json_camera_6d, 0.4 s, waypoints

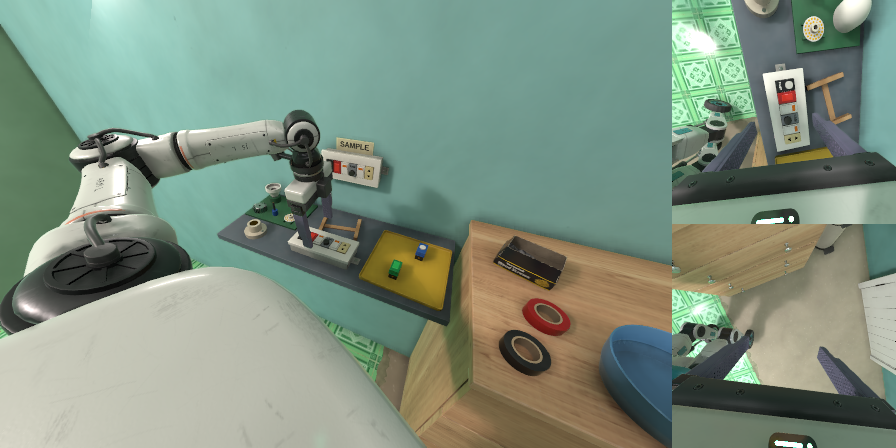R 503 443 -115, 0 79 61, 60 49 -63, 128. L -47 10 599, 7 70 71, 42 -67 62, 104. Base. Head 53 38. Camera 1343, 0 -79 -61
{"right": {"position": [0.503, 0.443, -0.115], "rotation": [0.801, -0.368, 0.472, 0.599, 0.492, -0.632], "gripper": 0.128}, "left": {"position": [-0.047, 0.010, 0.599], "rotation": [-0.906, -0.255, 0.339, 0.419, -0.665, 0.618], "gripper": 0.104}, "base": [0.000, 0.000, 0.000], "head": [0.929, 0.662]}

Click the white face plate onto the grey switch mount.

{"right": {"position": [0.503, 0.443, -0.115], "rotation": [0.801, -0.368, 0.472, 0.599, 0.492, -0.632], "gripper": 0.128}, "left": {"position": [-0.060, 0.002, 0.557], "rotation": [-0.905, -0.256, 0.338, 0.419, -0.663, 0.620], "gripper": 0.104}, "base": [0.000, 0.000, 0.000], "head": [0.927, 0.663]}
